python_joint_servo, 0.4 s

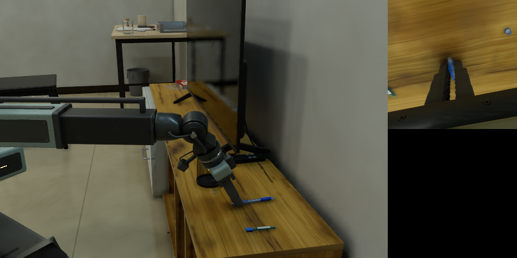R joints -32 208 9 -63 -19, 745 478 18, 31 35 -88, -76 65 0, 10. Torso joints 173. Camera 1174 -338 551, -54 77 -33, 82 57 0
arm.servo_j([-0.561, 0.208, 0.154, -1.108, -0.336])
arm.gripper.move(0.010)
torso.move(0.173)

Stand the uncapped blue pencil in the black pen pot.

arm.servo_j([-0.557, 0.193, 0.174, -1.041, -0.354])
arm.gripper.move(0.006)
torso.move(0.174)
